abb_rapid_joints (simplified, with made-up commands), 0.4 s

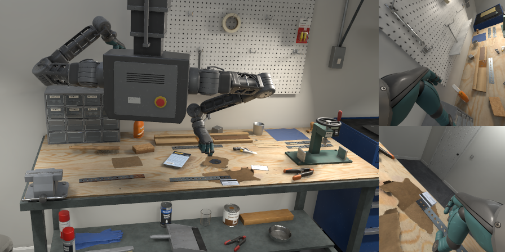R joints 82 60 -126 137 -97 88 50, 178 -270 103, 1 0 -100, -87 -50 -1, 29, tips 16 16 107, 16 77 108, 6 44 74, -10 40 66. L joints 67 57 -33 123 -99 95 -154, 459 215 481, 0 0 -100, -87 50 0, 96, tips 15 12 123, 21 -106 124, 4 -106 125, -13 -107 122. Torso joints 612. Base. Camera -1509 -183 877, 94 0 -35, 2 -100 6
T_ROB_R: MoveAbsJ [81.6,59.8,-126.1,137.1,-97.1,88.0,50.3], v10, fine, tool0;
T_ROB_R: g_MoveTo 29.0;
T_ROB_R: Set_thumb [16.1,16.4,106.8];
T_ROB_R: Set_index [16.1,77.3,107.5];
T_ROB_R: Set_middle [6.0,43.6,74.2];
T_ROB_R: Set_ring [-9.9,40.4,66.5];
T_ROB_L: MoveAbsJ [67.3,57.1,-33.1,122.9,-98.7,95.3,-154.2], v10, fine, tool0;
T_ROB_L: g_MoveTo 96.0;
T_ROB_L: Set_thumb [15.0,12.0,123.1];
T_ROB_L: Set_index [21.1,-105.6,124.2];
T_ROB_L: Set_middle [4.0,-106.2,125.3];
T_ROB_L: Set_ring [-12.6,-106.9,121.5];
Set_torso [611.8];
Set_base [0.0,0.0,0.0];

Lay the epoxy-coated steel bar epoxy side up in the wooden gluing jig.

T_ROB_R: MoveAbsJ [68.1,62.1,-125.3,135.1,-104.4,77.5,62.5], v200, fine, tool0;
T_ROB_R: g_MoveTo 29.2;
T_ROB_R: Set_thumb [15.9,16.1,106.7];
T_ROB_R: Set_index [15.7,77.0,107.5];
T_ROB_R: Set_middle [6.0,43.5,73.6];
T_ROB_R: Set_ring [-9.9,40.4,66.7];
T_ROB_L: MoveAbsJ [67.5,57.0,-33.0,122.8,-98.6,95.5,-154.2], v10, fine, tool0;
Set_torso [610.4];
Set_base [0.0,0.1,0.0];
